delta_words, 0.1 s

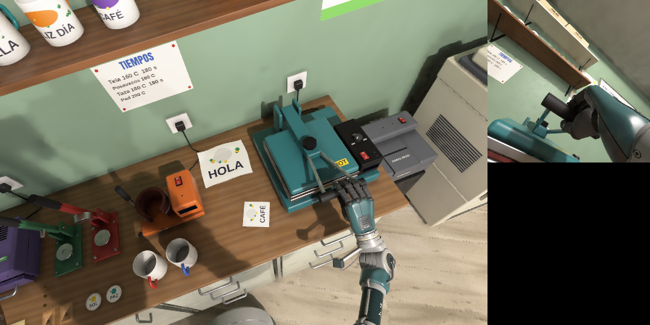R 184 744 345, -30 21 93, -6 -98 20, 8, tips 15 33 124, 21 58 126, 4 54 125, -13 59 122, -27 67 109. Camera 951, -10 85 52, 99 12 0

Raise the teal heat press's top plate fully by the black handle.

R right 0 tipaway 0 close 8t503529489i499485494m500495497r500495498l500500500
